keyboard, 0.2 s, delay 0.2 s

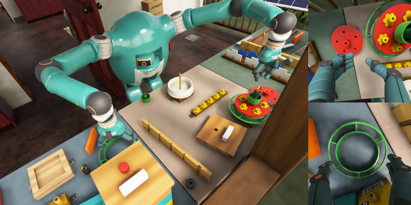R -198 591 374, 0 100 0, 100 0 6, 126, tips 0 -75 146, 12 74 147, -12 74 147. L 424 522 640, -1 100 0, -89 0 -45, 26, tips 0 22 145, 12 -21 145, -12 -21 145. Base. Camera 654, -7 70 71, 99 10 0

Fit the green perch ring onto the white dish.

L> d14 f26 w1 z8
